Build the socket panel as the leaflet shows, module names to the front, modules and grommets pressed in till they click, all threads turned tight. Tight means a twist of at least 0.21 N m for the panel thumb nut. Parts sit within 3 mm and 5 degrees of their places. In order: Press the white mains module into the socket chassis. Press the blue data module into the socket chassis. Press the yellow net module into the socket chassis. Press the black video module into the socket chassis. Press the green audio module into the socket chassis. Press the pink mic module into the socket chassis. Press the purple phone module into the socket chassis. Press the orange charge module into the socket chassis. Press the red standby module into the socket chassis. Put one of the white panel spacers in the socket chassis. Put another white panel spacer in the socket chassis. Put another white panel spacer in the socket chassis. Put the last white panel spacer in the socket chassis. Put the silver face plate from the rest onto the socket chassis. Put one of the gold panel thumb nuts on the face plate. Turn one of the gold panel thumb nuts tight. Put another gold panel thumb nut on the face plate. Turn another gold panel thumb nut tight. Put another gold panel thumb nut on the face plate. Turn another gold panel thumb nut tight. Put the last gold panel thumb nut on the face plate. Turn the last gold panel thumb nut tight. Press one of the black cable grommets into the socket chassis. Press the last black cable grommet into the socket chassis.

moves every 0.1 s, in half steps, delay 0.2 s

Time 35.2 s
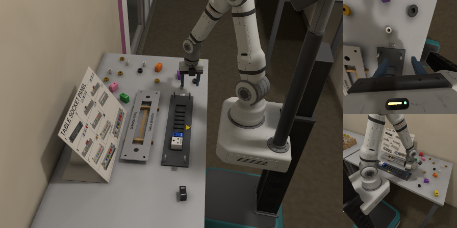C543 R529766593499600500599501512064e565631556

R528512634502492498500
R528514636502492498500
R528514636502492500500
R528516634502490500500
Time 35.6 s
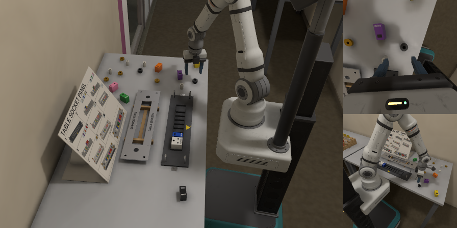C543 R535768620499600500599501517064e565637571

R526518630502490498500
R524520618500490498500
R520522599500492500500
R515522572502494500500
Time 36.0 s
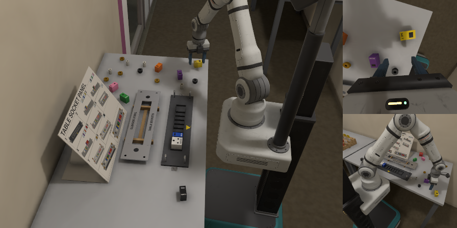C543 R541770646500600500597500524064e566646587

R509520543502494500500
R503514523
hold
hold
